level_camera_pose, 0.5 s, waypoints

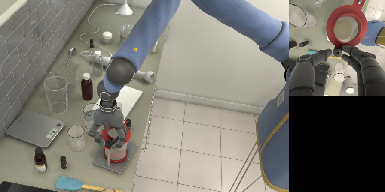R -61 945 792, 1 100 -1, 100 -1 -5, 29, tips 0 -26 176, 15 25 178, -15 26 177. Base. Camera 2022, 6 66 75, 100 -8 0
R485736448501600499600499495029t500500500i500500500m500500500 B500500500

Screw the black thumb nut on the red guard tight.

R485736448501600500600499496016t500507500i500493500m500494500
